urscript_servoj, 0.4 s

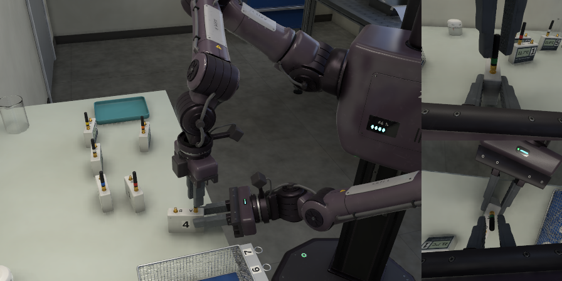R joints -28 126 29 112 -73 27 167, 435 -341 97, 0 -1 -100, 55 83 -1, 18. L joints 94 -15 -130 88 21 -41 -72, 431 -335 38, 49 -85 -20, -87 -50 0, 24. Torso joints 565. Camera 1002 8 692, -73 -40 -56, -49 87 1
servoj([-0.4924, 2.1988, 0.5063, 1.9586, -1.2807, 0.4626, 2.9231]) # right
rq_move(213) # right
servoj([1.6414, -0.2673, -2.2693, 1.5318, 0.3602, -0.7108, -1.2610]) # left
rq_move(198) # left
set_torso([0.565])

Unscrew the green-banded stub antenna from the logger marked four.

servoj([-0.4929, 2.1971, 0.5070, 1.9577, -1.2815, 0.4627, 2.9349]) # right
rq_move(254) # right
rq_move(255) # left
